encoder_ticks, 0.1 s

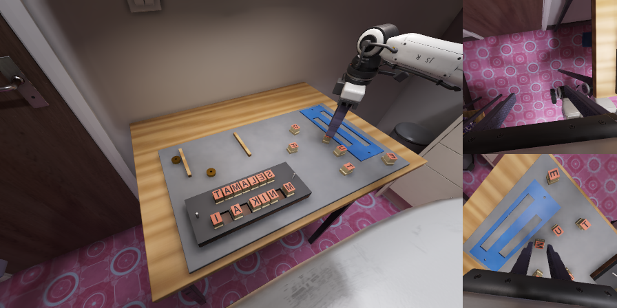R joints 99 78 -100 82 -88 90 148, 436 -540 68, 0 0 -100, -59 81 0, 37. L joints 66 72 -46 123 96 -112 50, 350 330 140, 0 0 -100, 0 -100 0, 128. Torso joints 292. Base. Head -25 47. Camera 142 -34 461, 62 -29 -73, -42 -91 0
3178,2933,915,2977,1047,3068,3731,37,2801,2862,1528,3453,3140,773,2622,128,292,0,0,2048,1762,2583

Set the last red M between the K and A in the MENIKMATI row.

3156,2932,909,2976,1046,3040,3730,37,2801,2862,1529,3453,3140,773,2622,128,292,0,0,2048,1764,2583
